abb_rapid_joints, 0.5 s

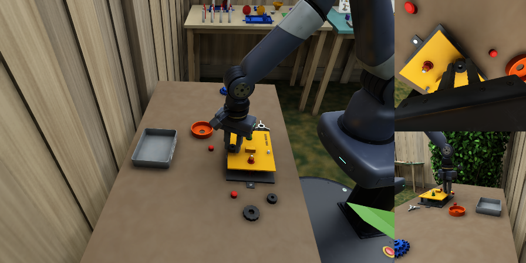R joints 2 42 95 0 43 126, 487 -11 64, 0 0 -100, 79 -61 0, 25. Torso joints 449. Base. Camera 671 557 617, -10 -76 -64, -99 14 -2
MoveAbsJ [1.5,42.0,95.3,0.2,42.8,125.8], vmax, fine, tool0;
g_MoveTo 25.0;
Set_torso [448.8];
Set_base [0.0,0.0,0.0];

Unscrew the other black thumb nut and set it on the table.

MoveAbsJ [1.5,41.9,95.4,0.4,42.8,63.8], vmax, fine, tool0;
g_MoveTo 0.0;
Set_base [-0.1,0.0,0.0];
